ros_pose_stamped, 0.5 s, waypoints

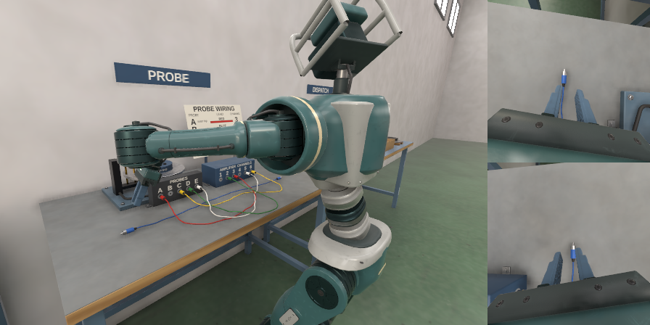R 509 -370 90, 9 -41 -91, -98 -21 0, 26. L 503 414 106, 7 42 -91, 99 -13 1, 26. Base. Camera -268 647 436, 70 -67 -26, -69 -73 1
right_pose: {position: {x: 0.5091, y: -0.3696, z: 0.0897}, orientation: {x: 0.760, y: -0.613, z: 0.168, w: 0.137}}
right_gripper: {position: 0.0257}
left_pose: {position: {x: 0.5032, y: 0.4138, z: 0.1059}, orientation: {x: -0.734, y: -0.644, z: -0.168, w: 0.138}}
left_gripper: {position: 0.0257}
base: {forward: 0.0000, left: 0.0000, turn_left: 0.000}

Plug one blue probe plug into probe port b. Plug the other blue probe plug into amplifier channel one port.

right_pose: {position: {x: 0.5049, y: -0.3703, z: 0.0459}, orientation: {x: 0.699, y: -0.681, z: 0.154, w: 0.152}}
left_pose: {position: {x: 0.4974, y: 0.4393, z: 0.0508}, orientation: {x: -0.681, y: -0.699, z: -0.156, w: 0.150}}
base: {forward: 0.0001, left: 0.0000, turn_left: 0.000}
